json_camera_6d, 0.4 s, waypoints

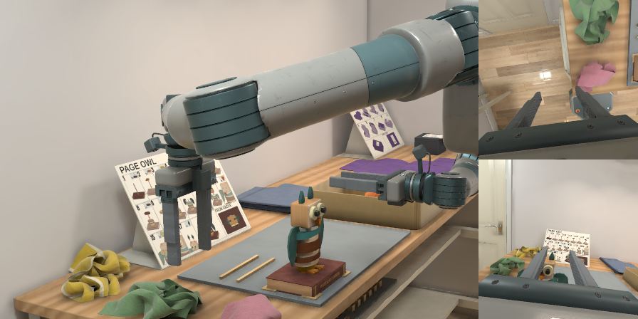R 240 47 1780, -85 -8 52, 52 -17 84, 55. L -92 171 1406, 3 98 20, 52 -19 83, 88. Base. Camera 680, -3 -98 -20
{"right": {"position": [0.240, 0.047, 1.780], "rotation": [-0.019, -0.982, -0.186, 0.523, -0.168, 0.836], "gripper": 0.055}, "left": {"position": [-0.092, 0.171, 1.406], "rotation": [-0.854, -0.075, 0.515, 0.520, -0.189, 0.833], "gripper": 0.088}, "base": [0.000, 0.000, 0.000]}

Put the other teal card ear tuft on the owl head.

{"right": {"position": [0.268, 0.042, 1.794], "rotation": [-0.014, -0.981, -0.193, 0.531, -0.171, 0.830], "gripper": 0.055}, "left": {"position": [-0.093, 0.171, 1.407], "rotation": [-0.854, -0.075, 0.515, 0.520, -0.187, 0.834], "gripper": 0.088}, "base": [0.000, 0.000, 0.000]}
